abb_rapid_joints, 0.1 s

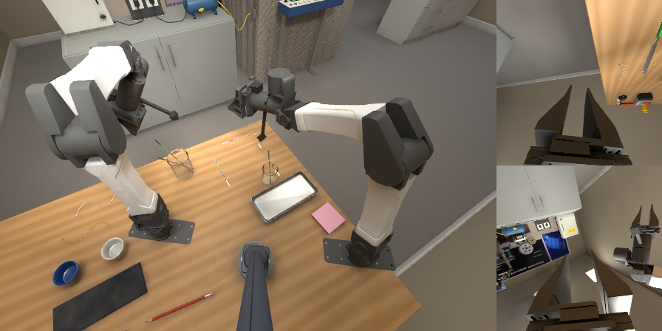R joints 41 21 102 -22 68 -2, 452 121 1004, 45 88 -17, -89 46 4, 40. L joints -15 7 92 81 126 81, 331 437 970, -14 56 -81, -99 -12 9, 26. Camera -89 9 1453, 55 7 -83, 12 -99 0
T_ROB_R: MoveAbsJ [40.9,20.6,102.2,-22.0,68.1,-1.7], vmax, fine, tool0;
T_ROB_R: g_MoveTo 39.9;
T_ROB_L: MoveAbsJ [-14.7,6.7,92.4,80.6,125.5,80.6], vmax, fine, tool0;
T_ROB_L: g_MoveTo 26.0;

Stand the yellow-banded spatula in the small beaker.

T_ROB_R: MoveAbsJ [36.1,19.4,103.0,-21.8,68.3,-1.7], vmax, fine, tool0;
T_ROB_L: MoveAbsJ [-12.0,7.7,91.1,80.9,120.4,76.7], vmax, fine, tool0;
